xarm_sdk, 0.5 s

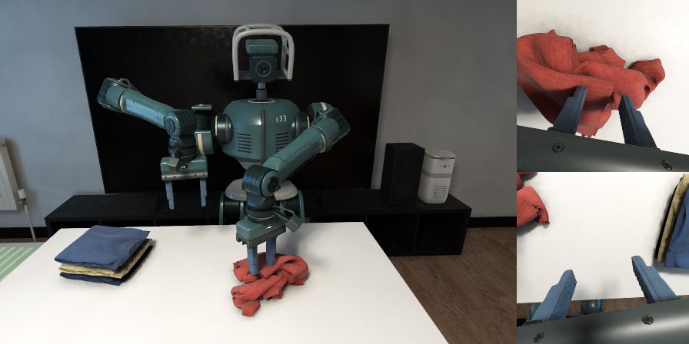R 432 -212 1024, 0 -1 -100, 17 -99 1, 70. L 567 -24 924, 0 0 -100, 63 -78 0, 42. Base. Camera 1196 -48 1373, -94 3 -33, 3 100 -1
right.set_servo_cartesian([432.1, -212.3, 1024.4, 179.7, 0.3, 9.6])
right.set_gripper_position(541)
left.set_servo_cartesian([566.8, -23.9, 923.7, 179.9, -0.3, 38.7])
left.set_gripper_position(323)
base.move(0.0, 0.0, 0.0)

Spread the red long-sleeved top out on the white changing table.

right.set_servo_cartesian([432.0, -212.2, 1024.2, 179.7, 0.3, 9.6])
left.set_servo_cartesian([567.0, -23.7, 903.2, 179.9, -0.2, 38.8])
base.move(-0.2, 0.1, 0.0)
